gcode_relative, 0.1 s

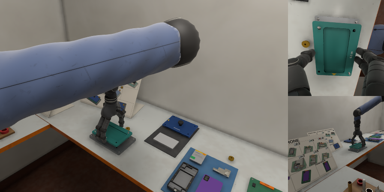R 744 -121 55, -2 0 -100, -100 10 2, 122, tips 0 -75 177, 15 70 178, -15 70 178. Base. Camera 119 -641 695, 78 42 -47, 49 -87 4

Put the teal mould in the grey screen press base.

G91 G1 X-0.3 Y0.1 Z-6.0 A0.0 B0.0 C0.0 S107.3
